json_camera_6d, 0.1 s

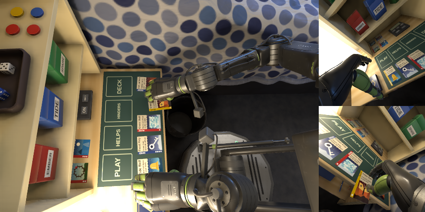R -7 -26 698, -22 21 95, -97 3 -23, 26, tips 15 26 124, 21 67 126, 4 67 126, -12 68 122, -28 70 109. L 0 194 476, -7 31 95, 100 -2 8, 96, tips 15 12 123, 21 -106 124, 4 -106 125, -13 -107 122, -28 -104 102. Camera 690, 7 -31 -95
{"right": {"position": [-0.007, -0.026, 0.698], "rotation": [0.072, 0.977, -0.199, -0.974, 0.025, -0.226], "gripper": 0.026, "thumb": [0.015, 0.026, 0.124], "index": [0.021, 0.067, 0.126], "middle": [0.004, 0.067, 0.126], "ring": [-0.012, 0.068, 0.122], "little": [-0.028, 0.070, 0.109]}, "left": {"position": [0.000, 0.194, 0.476], "rotation": [-0.047, -0.950, 0.310, 0.997, -0.025, 0.077], "gripper": 0.096, "thumb": [0.015, 0.012, 0.123], "index": [0.021, -0.106, 0.124], "middle": [0.004, -0.106, 0.125], "ring": [-0.013, -0.107, 0.122], "little": [-0.028, -0.104, 0.102]}}

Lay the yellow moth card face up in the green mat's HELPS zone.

{"right": {"position": [0.011, -0.024, 0.698], "rotation": [0.087, 0.968, -0.235, -0.930, -0.006, -0.368], "gripper": 0.026, "thumb": [0.015, 0.026, 0.125], "index": [0.021, 0.067, 0.125], "middle": [0.004, 0.067, 0.126], "ring": [-0.012, 0.068, 0.122], "little": [-0.028, 0.070, 0.109]}, "left": {"position": [0.000, 0.194, 0.476], "rotation": [-0.048, -0.950, 0.309, 0.997, -0.025, 0.078], "gripper": 0.096, "thumb": [0.015, 0.012, 0.123], "index": [0.021, -0.106, 0.124], "middle": [0.004, -0.106, 0.125], "ring": [-0.013, -0.107, 0.122], "little": [-0.028, -0.104, 0.102]}}
